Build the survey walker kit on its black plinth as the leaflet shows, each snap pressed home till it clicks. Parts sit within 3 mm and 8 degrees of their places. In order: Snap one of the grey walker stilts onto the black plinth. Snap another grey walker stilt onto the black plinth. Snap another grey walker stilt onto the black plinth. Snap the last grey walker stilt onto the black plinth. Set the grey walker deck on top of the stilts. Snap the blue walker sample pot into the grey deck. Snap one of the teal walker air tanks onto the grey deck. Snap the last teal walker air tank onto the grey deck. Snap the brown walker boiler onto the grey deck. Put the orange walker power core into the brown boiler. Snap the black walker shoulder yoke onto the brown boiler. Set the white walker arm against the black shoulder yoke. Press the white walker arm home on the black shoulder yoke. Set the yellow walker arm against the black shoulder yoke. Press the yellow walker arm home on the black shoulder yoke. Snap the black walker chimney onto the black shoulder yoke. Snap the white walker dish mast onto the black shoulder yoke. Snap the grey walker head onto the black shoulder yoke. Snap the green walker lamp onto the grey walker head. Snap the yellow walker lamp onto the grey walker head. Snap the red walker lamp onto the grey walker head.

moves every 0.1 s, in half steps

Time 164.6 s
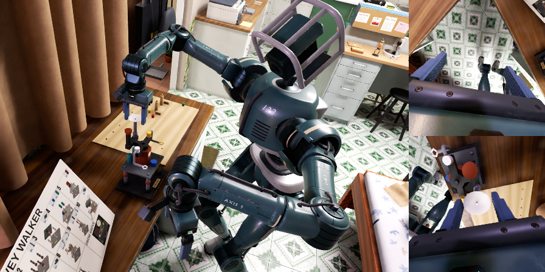C538 R462663466500600500404500527055e490608535 L509663352500600500462500592110e582620339

R496456543
R494476580503498500530
R492506599504498498500e523508573
R492530599504500498500
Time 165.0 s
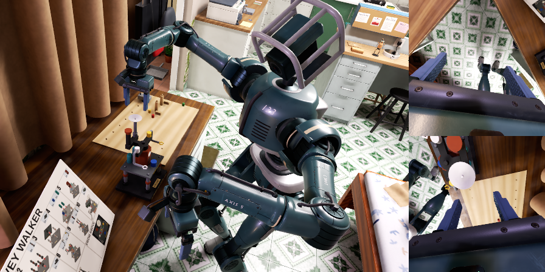C538 R461658480501600501404500527066e494608547 L509663352500600500462500592110e582620339

R492544596504500498500
R492546596506498499500
R492546596
R492546596504500498500e532528556
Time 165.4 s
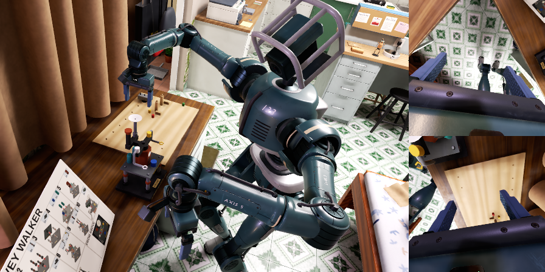C538 R459669504501600504403500526085e502617565 L509663352500600500462500592110e582621339

R492546596504500498500e536526554
R491544593504498501500e535526549
R492546596506498499500
R490546595
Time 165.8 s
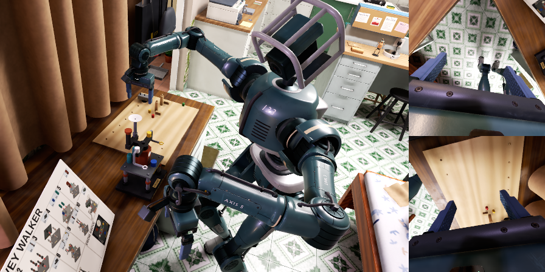C538 R458678522502600507403500525085e508621573 L509663352500600500462500592110e582620339

R490546595504500498500
R492546596
R492546596504500501500
R492546596506498499500
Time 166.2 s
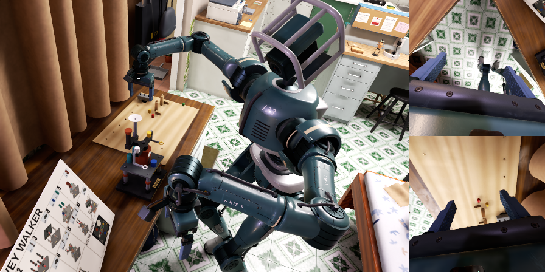C538 R456688543503600509403501525085e516628581 L509663352500600500462500592110e582620339

R491544593
R491546593503500500500
R492546596504500501500
R493546595506498499500
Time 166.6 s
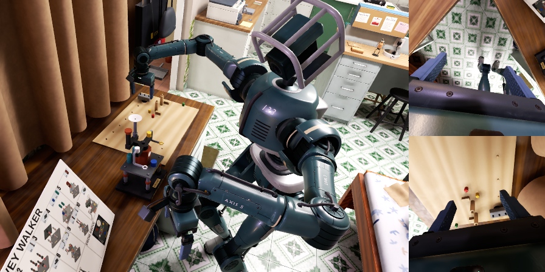C538 R454698563504599511403501524085e521632585 L509663352500600500462500592110e582620339

R492546596506498499500
R490546595
R490546595503500500500
R491546593506500499500
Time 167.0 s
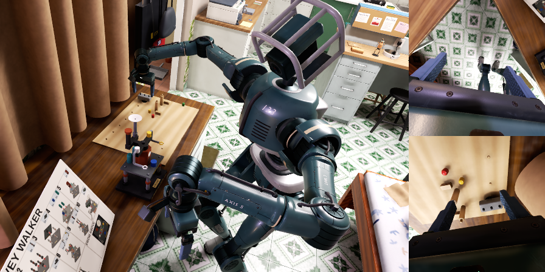C538 R453708584504599514403501523085e522634585 L509663352500600500462500592110e582620339

R491544588506498499500
R492540581
R494532565
R496522546502500501500
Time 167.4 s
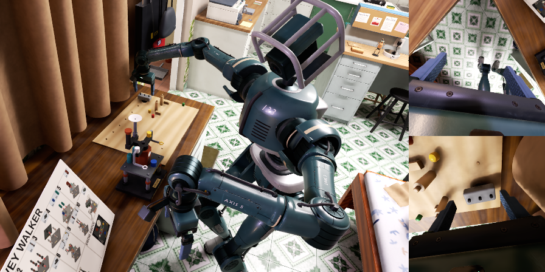C538 R451716602505599516402501522085e518635583 L509663352500600500462500592110e582620339

R497510523
hold
R500500500
hold
hold
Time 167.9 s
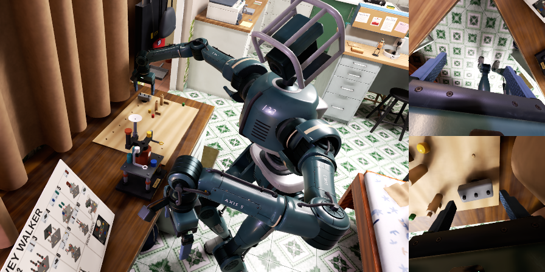C538 R451717604504598517402501522085e517636582 L509663352500600500462500592110e582620339

hold
R502520501501500498500
R502540501503500500500
R500542500
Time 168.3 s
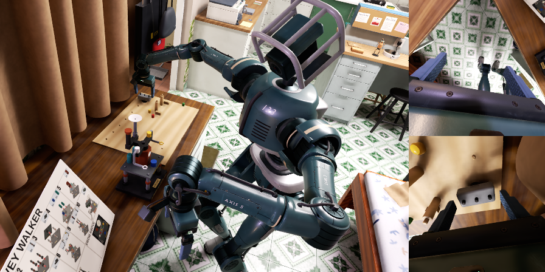C538 R451723605505598518402501522085e516637581 L509663352500600500462500592110e582620339

R500530500
R501516498
R501506498
hold
R500500500500500500460
